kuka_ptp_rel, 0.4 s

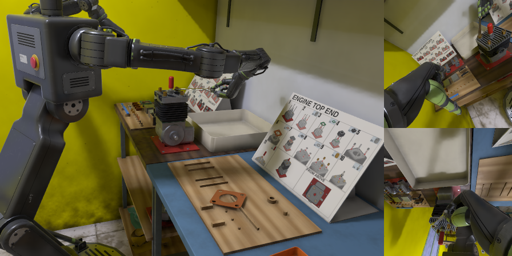R joints 83 44 -84 48 128 -99 84, 535 -256 246, -27 95 -17, -4 -19 -98, 0, tips 14 45 122, 17 53 125, 7 45 63, -10 43 55, -22 42 51. L joints 105 63 -78 134 87 -78 46, 378 168 355, 0 1 -100, -89 46 1, 72, tips 15 12 123, 15 -105 124, 6 -44 75, -10 -40 66, -21 -39 60. Torso joints 471. Base. Camera -491 -1045 559, 71 61 -35, 67 -74 4

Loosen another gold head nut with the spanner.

R: PTP_REL {A1 1.91, A2 -2.66, A3 0.37, A4 -8.33, A5 -0.84, A6 -4.23, A7 -2.47}
R: GRIP(0.1)
L: PTP_REL {A1 -0.05, A2 0.00, A3 -0.03, A4 -0.08, A5 -0.02, A6 0.04, A7 -0.08}
L: GRIP(71.6)
